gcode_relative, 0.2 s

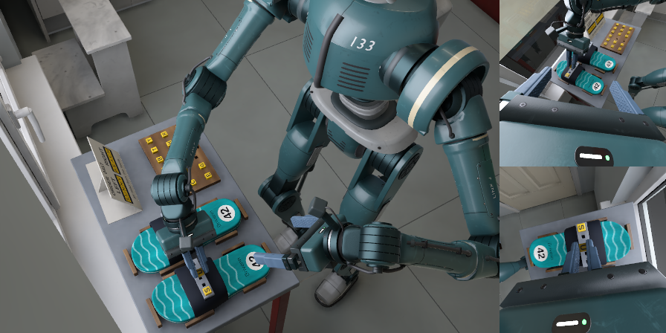R 551 79 111, 10 47 -88, 98 -19 0, 14. L 439 200 294, 31 -72 -62, -95 -19 -26, 110. Base. Camera 772 495 1179, -37 -43 -83, -77 64 1

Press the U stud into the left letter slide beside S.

T1 G91 G1 X0.0 Y0.0 Z0.0 A0.0 B0.0 C0.0 S0.3
